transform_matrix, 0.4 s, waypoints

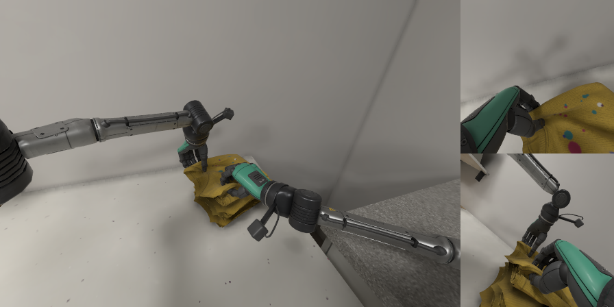R 543 -10 927, 50 45 -74, 59 44 67, 12, tips 15 33 124, 21 60 125, 4 59 125, -13 60 121, -28 61 109. L 651 73 917, -5 -18 -98, -79 -59 15, 7, tips 15 -36 125, 21 -58 125, 4 -58 125, -13 -59 122, -28 -60 109. Base. Head -2 22. Camera 173 -3 1270, 85 -3 -53, -3 -100 1
right matrix: -0.631 0.593 0.500 0.543 0.774 0.442 0.453 -0.010 0.048 0.673 -0.738 0.927; gripper: 0.012; thumb: 0.015 0.033 0.124; index: 0.021 0.060 0.125; middle: 0.004 0.059 0.125; ring: -0.013 0.060 0.121; little: -0.028 0.061 0.109
left matrix: 0.605 -0.795 -0.050 0.651 -0.789 -0.589 -0.178 0.073 0.112 0.147 -0.983 0.917; gripper: 0.007; thumb: 0.015 -0.036 0.125; index: 0.021 -0.058 0.125; middle: 0.004 -0.058 0.125; ring: -0.013 -0.059 0.122; little: -0.028 -0.060 0.109
base: 0.000 0.000 0.000
head: -0.034 0.385

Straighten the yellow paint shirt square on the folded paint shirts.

right matrix: -0.631 0.593 0.500 0.542 0.774 0.442 0.453 -0.010 0.048 0.673 -0.738 0.926; gripper: 0.000; thumb: 0.017 0.052 0.118; index: 0.020 0.050 0.123; middle: 0.004 0.054 0.123; ring: -0.013 0.054 0.121; little: -0.028 0.056 0.109
left matrix: 0.605 -0.795 -0.049 0.651 -0.788 -0.589 -0.178 0.073 0.112 0.146 -0.983 0.917; gripper: 0.000; thumb: 0.015 -0.041 0.123; index: 0.021 -0.056 0.124; middle: 0.003 -0.056 0.125
